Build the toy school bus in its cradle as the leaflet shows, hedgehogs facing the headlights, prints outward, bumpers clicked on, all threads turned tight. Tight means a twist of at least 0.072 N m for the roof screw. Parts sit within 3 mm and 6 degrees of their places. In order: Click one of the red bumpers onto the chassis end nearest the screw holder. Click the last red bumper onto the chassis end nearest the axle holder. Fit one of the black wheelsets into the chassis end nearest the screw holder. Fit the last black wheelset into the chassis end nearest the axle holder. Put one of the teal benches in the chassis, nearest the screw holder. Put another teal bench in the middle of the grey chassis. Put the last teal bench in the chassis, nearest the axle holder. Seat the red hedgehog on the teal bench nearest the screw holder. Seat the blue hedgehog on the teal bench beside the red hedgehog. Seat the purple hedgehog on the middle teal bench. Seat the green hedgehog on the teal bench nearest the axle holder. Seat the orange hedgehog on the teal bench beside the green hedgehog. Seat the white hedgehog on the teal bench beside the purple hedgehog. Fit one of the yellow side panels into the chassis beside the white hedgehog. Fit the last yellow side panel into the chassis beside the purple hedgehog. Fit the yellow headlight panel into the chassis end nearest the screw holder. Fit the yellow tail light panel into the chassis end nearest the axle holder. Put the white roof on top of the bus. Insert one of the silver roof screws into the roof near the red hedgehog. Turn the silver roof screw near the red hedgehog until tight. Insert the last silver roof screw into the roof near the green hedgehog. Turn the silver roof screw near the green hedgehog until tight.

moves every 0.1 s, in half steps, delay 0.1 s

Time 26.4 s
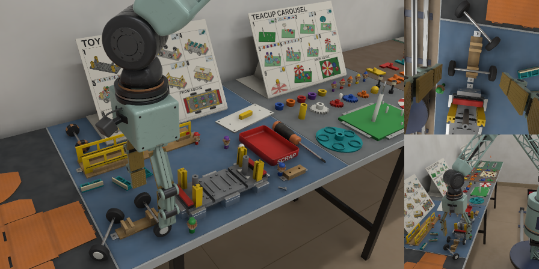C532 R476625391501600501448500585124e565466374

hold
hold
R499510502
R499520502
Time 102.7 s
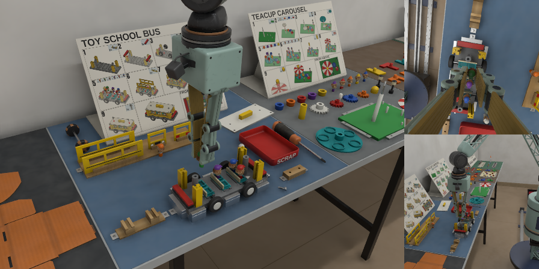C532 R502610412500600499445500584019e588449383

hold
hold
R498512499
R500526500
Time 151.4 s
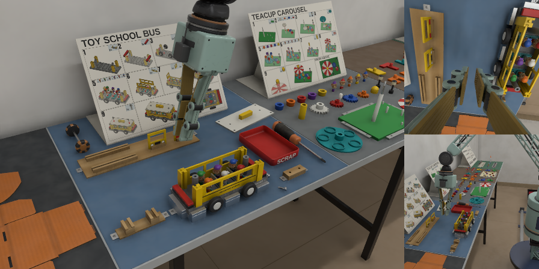C532 R490612440477596486553500415016e588455403

R441500598478502536500
R447508587481502535500
R456520569484502530500
R468530547490502522500
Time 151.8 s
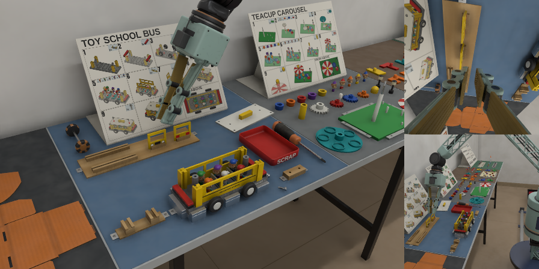C532 R478613458458586473553499415016e588466422

R483532523495502513500
R497522505
R501512503
hold
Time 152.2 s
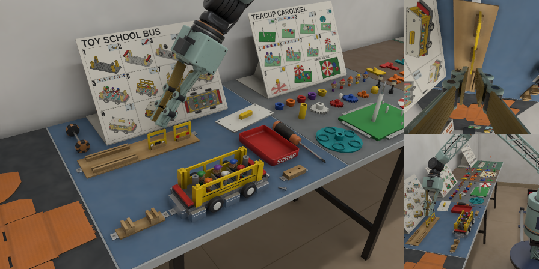C532 R475619463452582470553500415016e586473430

hold
hold
R500510500
R500518500500498500500
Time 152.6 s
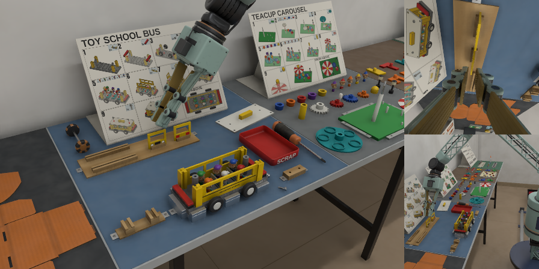C532 R475619463451582470552500415016e586473431

R500524500
R500520500
R500512500
hold
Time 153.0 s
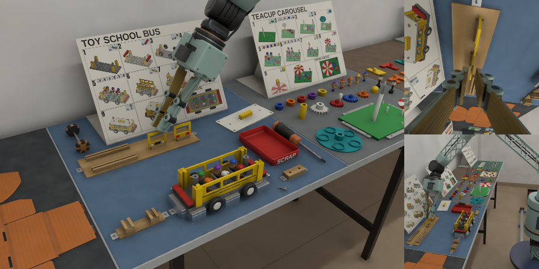C532 R476623463451582469553500415016e585475432

hold
R500500500500500500484
hold
hold
hold
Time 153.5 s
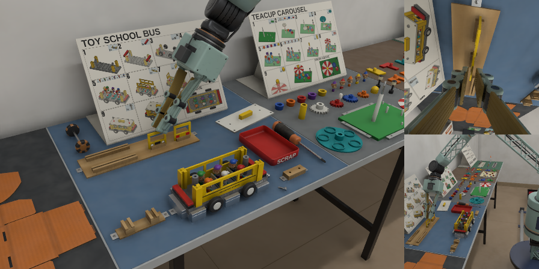C532 R476623463451582469553500415011e584475432

hold
hold
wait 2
R500490500
R500478500
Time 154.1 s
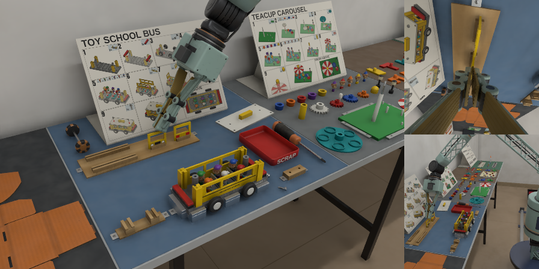C532 R476623463451582469553500415002e584475432

R500466500
R501458498501498498500
R511438492504492497500
R525420484507480495500
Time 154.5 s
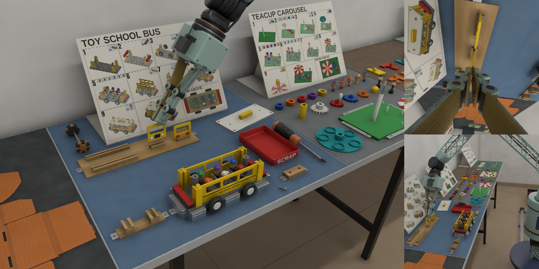C532 R476615462452582470554501416002e587472430

R551428468512458490500
R575450454516438486500
R591476444515424485500
R597492441511418483500
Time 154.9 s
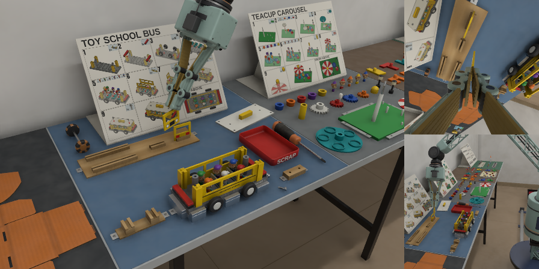C532 R488602455466588466578506438002e592463423

R597504441502414483500
R599502437498412483500
R598502439490412485500
R596502440484414487500
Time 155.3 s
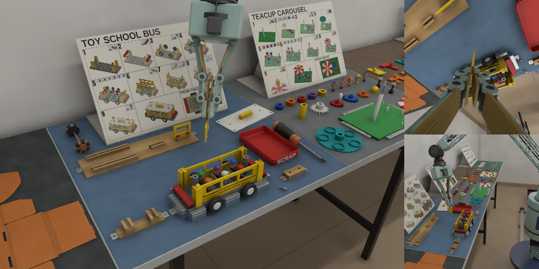C532 R508601442496591458600502493002e592461419

R590504446479420489500
R579502449478432490500
R557500465482452491500
R536502476486468492500
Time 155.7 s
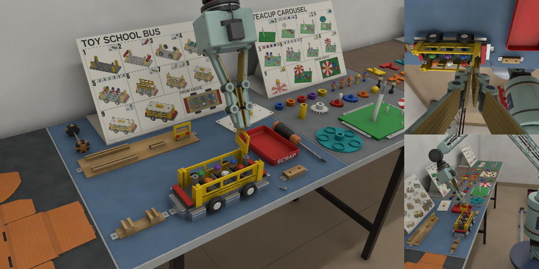C532 R526602431523585453590501544002e587463416

R517502489
R506502497495494497500
hold
hold
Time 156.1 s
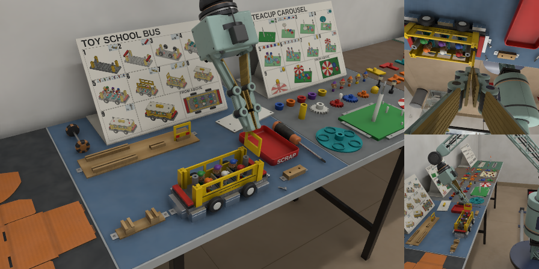C532 R529602429530582451585500553002e585465416

R500508500501500498500
R499516502501498498500
R499518502
R499514502
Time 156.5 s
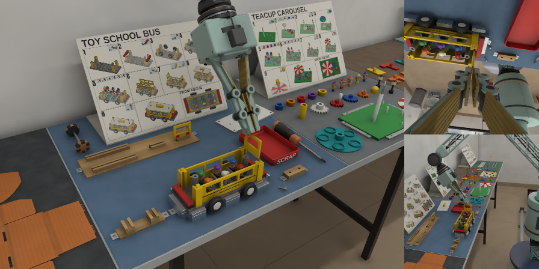C532 R529604430531582452584500553002e583466417

R500510500
R500508500
R500504500
R500502500
